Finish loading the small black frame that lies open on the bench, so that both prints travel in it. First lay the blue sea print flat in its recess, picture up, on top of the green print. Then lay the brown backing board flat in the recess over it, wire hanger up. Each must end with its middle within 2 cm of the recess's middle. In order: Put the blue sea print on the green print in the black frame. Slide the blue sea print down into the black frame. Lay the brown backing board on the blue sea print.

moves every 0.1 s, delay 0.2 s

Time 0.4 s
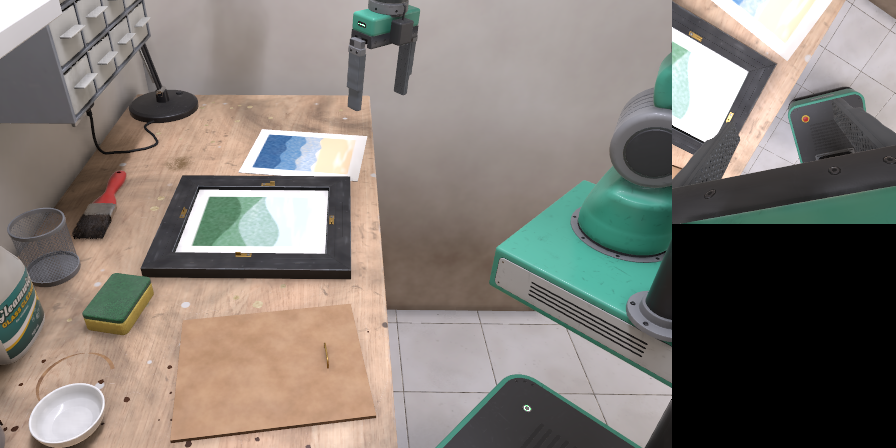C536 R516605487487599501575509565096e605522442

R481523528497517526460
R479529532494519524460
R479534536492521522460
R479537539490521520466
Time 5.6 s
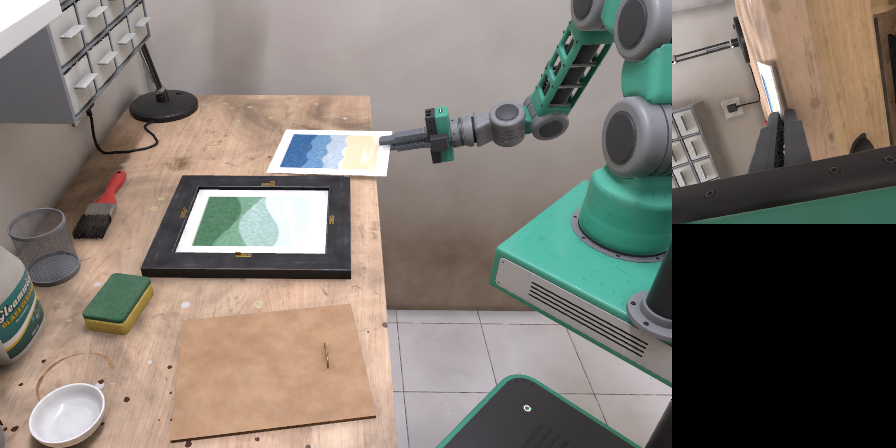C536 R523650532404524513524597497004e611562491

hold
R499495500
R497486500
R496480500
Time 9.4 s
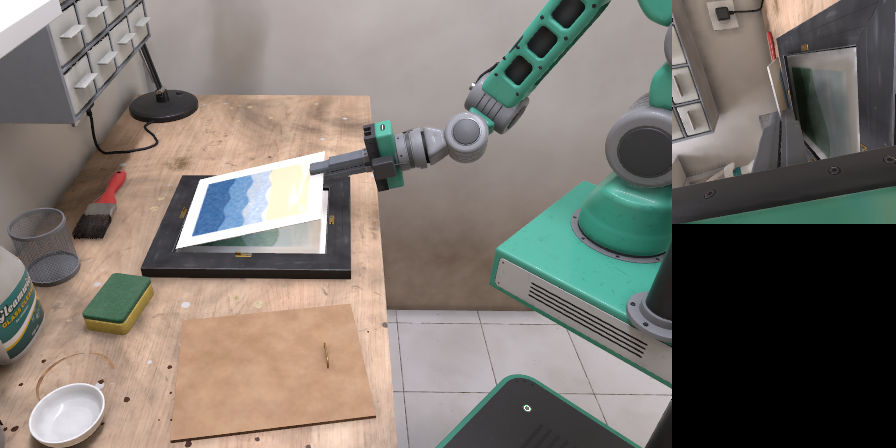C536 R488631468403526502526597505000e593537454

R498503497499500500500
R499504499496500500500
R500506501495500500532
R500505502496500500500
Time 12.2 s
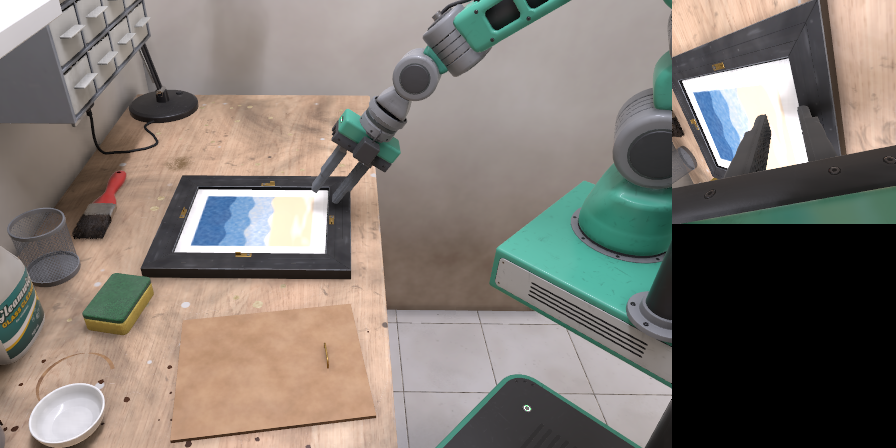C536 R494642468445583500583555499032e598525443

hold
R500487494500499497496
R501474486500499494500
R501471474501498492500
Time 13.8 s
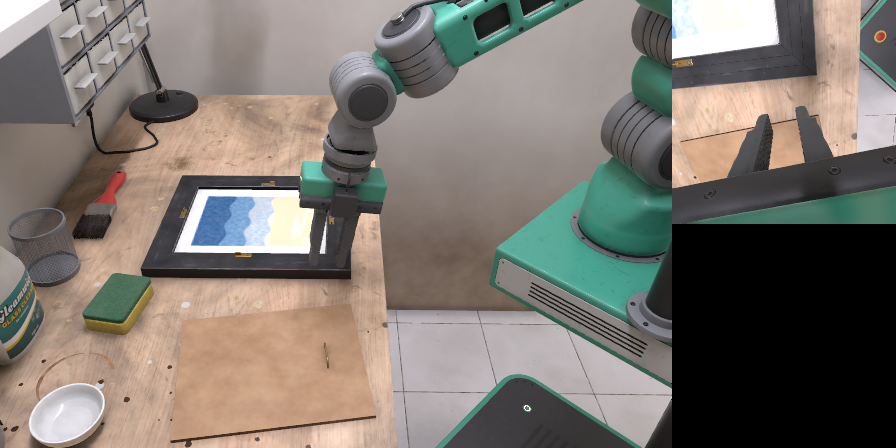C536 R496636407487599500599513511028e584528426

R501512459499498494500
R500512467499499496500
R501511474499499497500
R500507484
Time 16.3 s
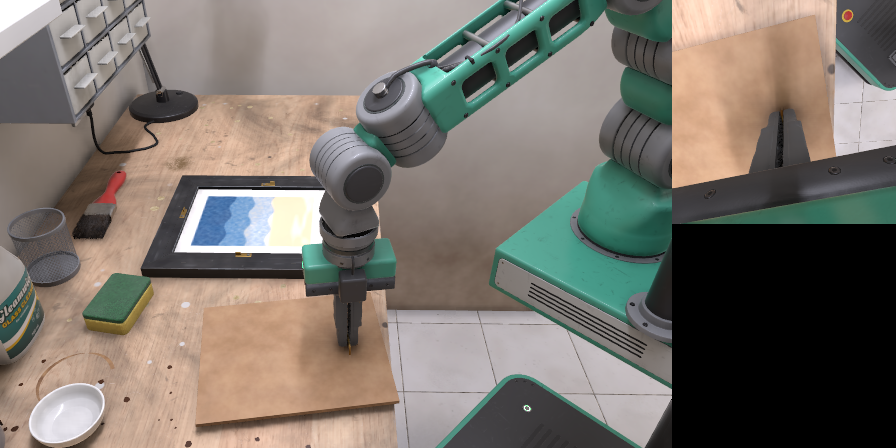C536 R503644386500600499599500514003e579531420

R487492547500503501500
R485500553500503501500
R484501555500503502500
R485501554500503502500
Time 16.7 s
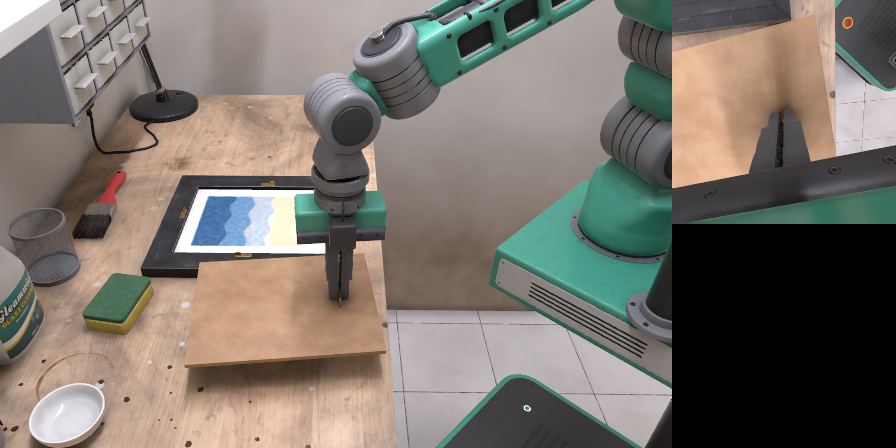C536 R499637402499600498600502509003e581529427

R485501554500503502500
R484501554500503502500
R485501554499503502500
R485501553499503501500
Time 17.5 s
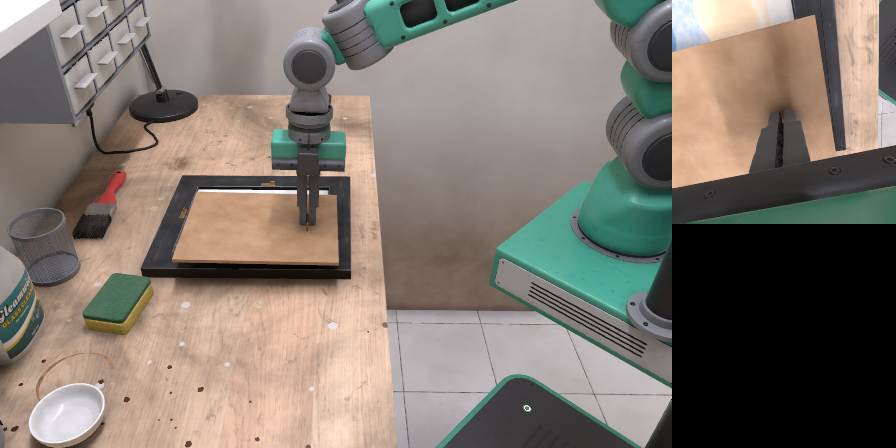C536 R486639447496600496600504501003e573533441

R493507525501501501500
R496504514
R499501505
R500499500500500501500
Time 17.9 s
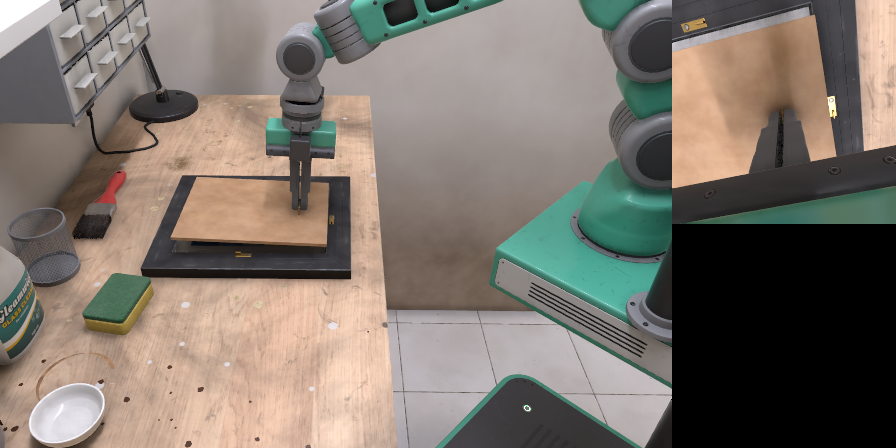C536 R483642459494600496600506499003e570536445

hold
hold
R499503500
R498507500499500500500
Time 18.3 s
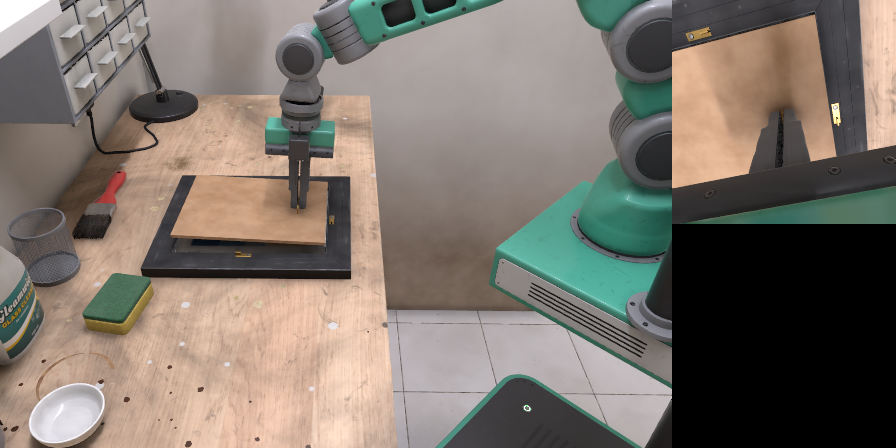C536 R483642459494600496600506499003e570536445

R498508500
R500505501
R502503502
R503502502501500500500
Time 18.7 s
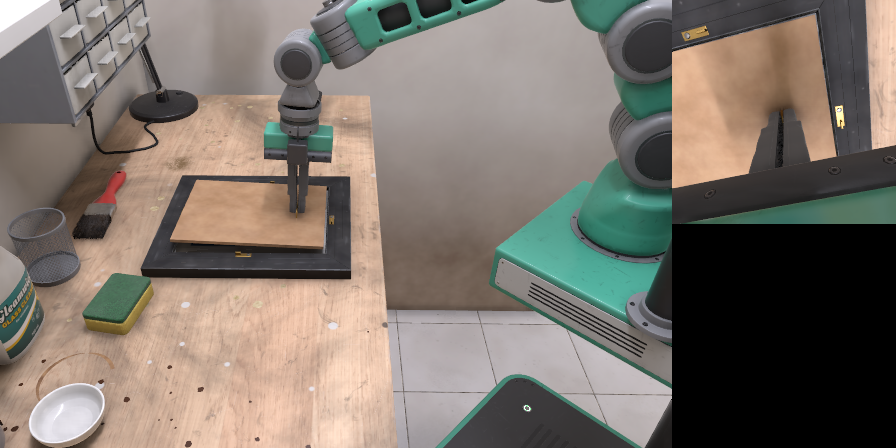C536 R482645459494600495600506499003e569537446

R502503501502500499500
R501504500503500498500
R500504500503500497500
R499503500502500496500
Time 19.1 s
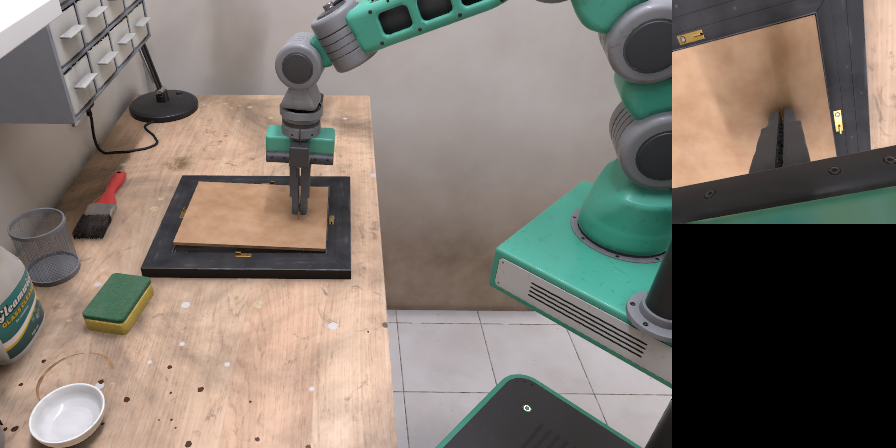C536 R483646460496600497600504499003e568537445

R499501499
hold
hold
hold
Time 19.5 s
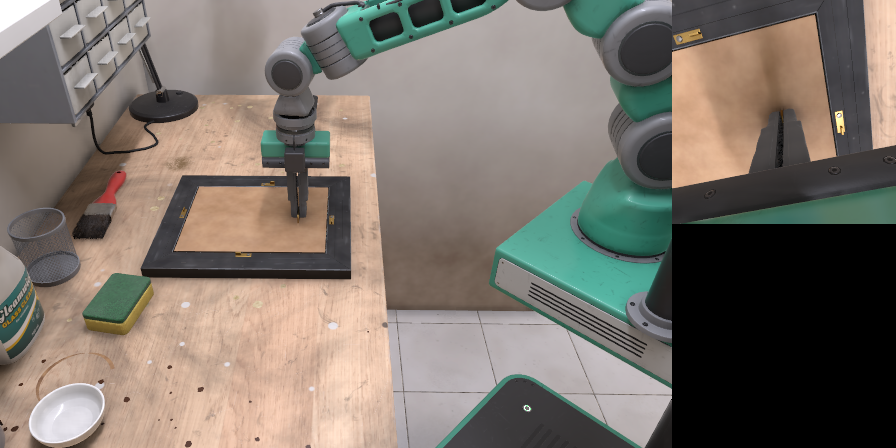C536 R483647460500600499600500499003e566539445

R500500500
R500500500500500500515
hold
hold
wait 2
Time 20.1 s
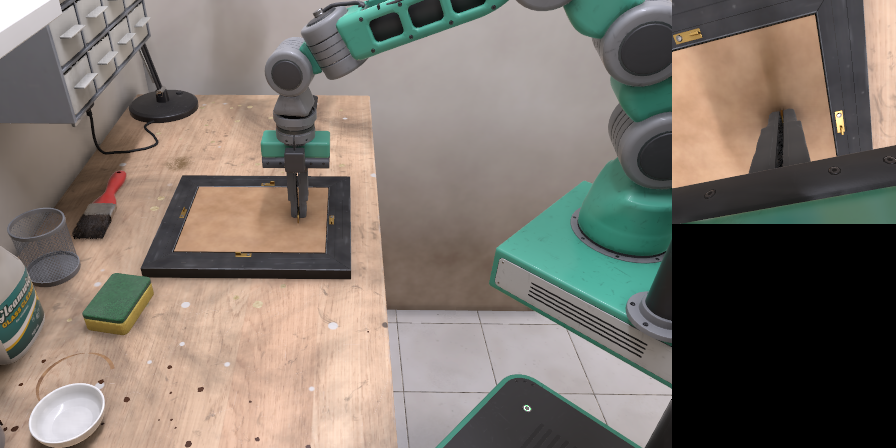C536 R483647460500600500600500499007e566539445

hold
R500494500500500500540
R500484500500500500540
R503473500500500500533
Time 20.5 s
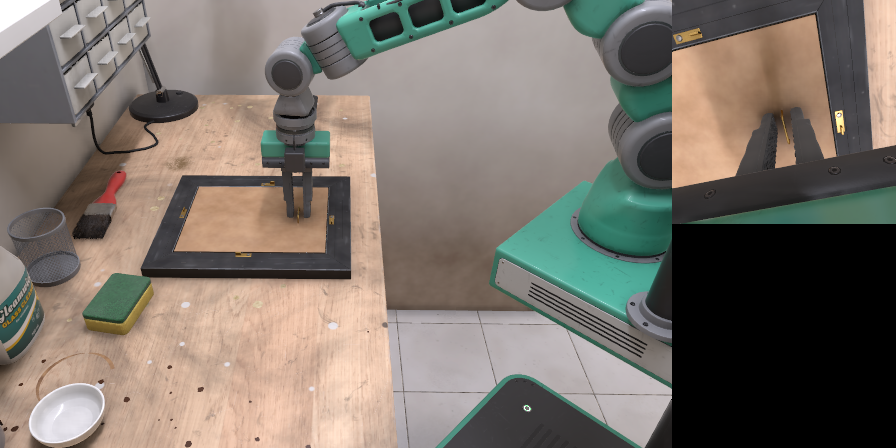C536 R483646460500600499600500499027e566539445

R507467499
R513465497
R517463496
R517466496
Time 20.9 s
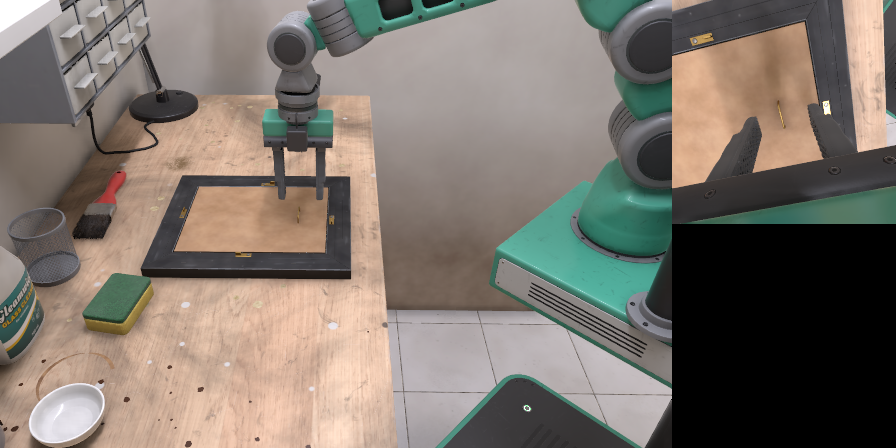C536 R485634459499600499600501499060e572533444

R514473496
R508484497
R504494499
hold
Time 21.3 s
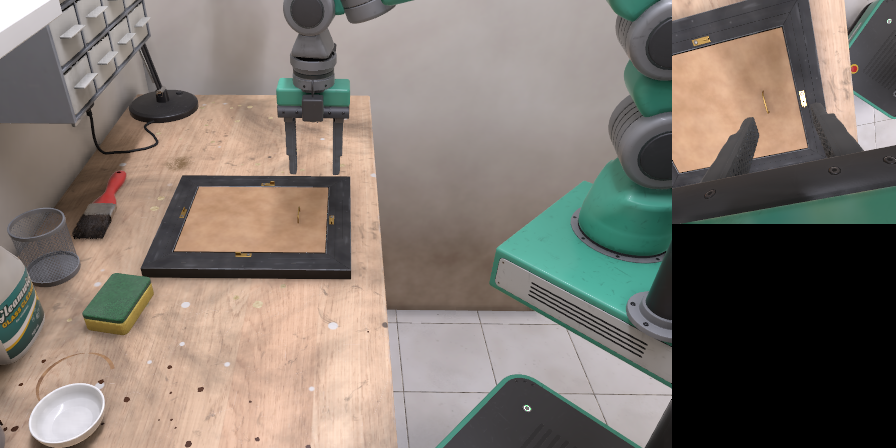C536 R491622458499600500600501499060e580528442

hold
hold
hold
hold
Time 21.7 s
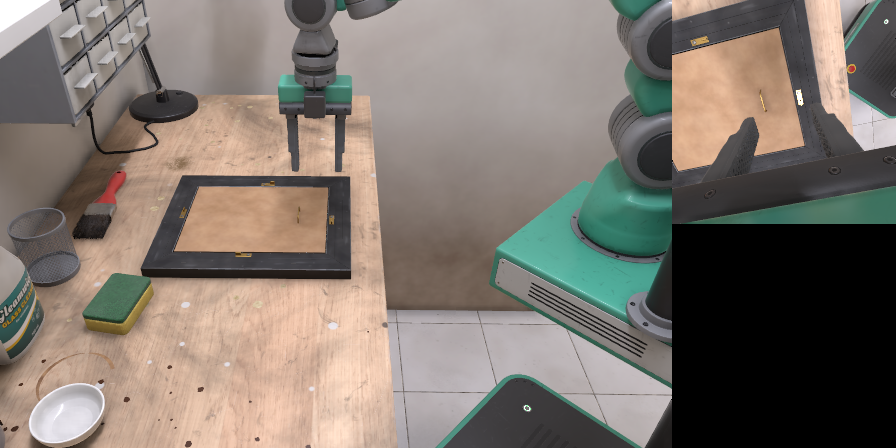C536 R491622458500600499600500499060e580528442

hold
hold
hold
hold
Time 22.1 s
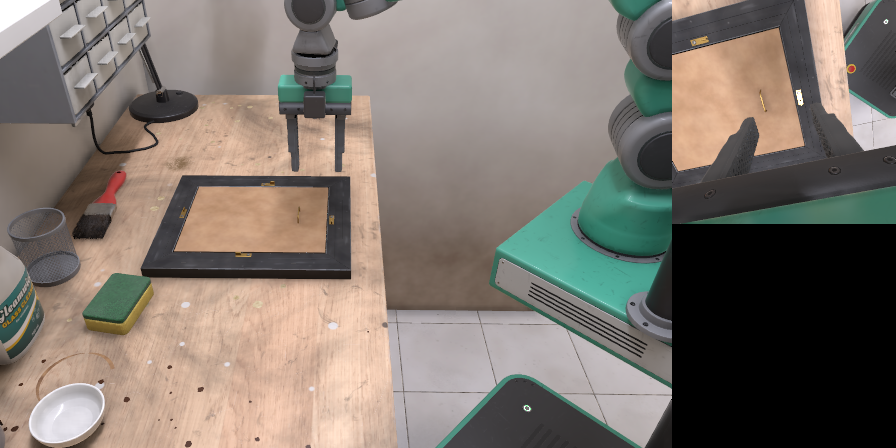C536 R491622458500600499600500499060e580528442

done
